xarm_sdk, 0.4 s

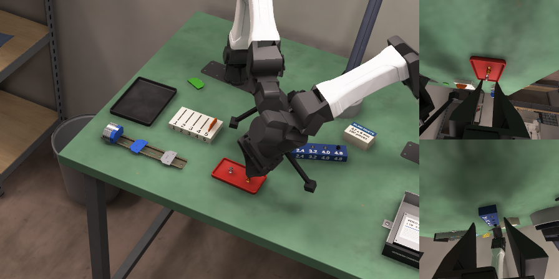R 251 -43 46, -33 60 -73, -88 -48 0, 58. L 403 -62 50, -6 -65 -76, 100 -9 0, 26. Camera 1478 389 1204, -65 -35 -68, -52 85 6
right.set_servo_cartesian([250.8, -42.7, 46.4, 179.9, 43.0, -61.5])
right.set_gripper_position(661)
left.set_servo_cartesian([403.4, -61.6, 49.7, -179.9, 40.8, 84.8])
left.set_gripper_position(292)

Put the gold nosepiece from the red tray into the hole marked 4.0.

right.set_servo_cartesian([250.0, -41.0, 44.1, 179.7, 43.4, -61.6])
right.set_gripper_position(632)
left.set_servo_cartesian([403.2, -62.4, 47.4, -180.2, 40.8, 84.6])
left.set_gripper_position(251)
